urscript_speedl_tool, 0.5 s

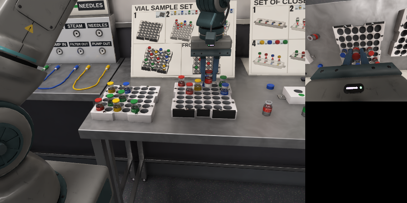R 152 322 666, 0 100 -1, -99 0 14, 22. Base. Camera 426, -3 51 86, 100 6 0

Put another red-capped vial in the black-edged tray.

speedl(in_tool([-0.001, 0.001, 0.091, -0.01, -0.01, 0.00]), a=5)
rq_move(254)
set_base([0.000, 0.000, 0.000])
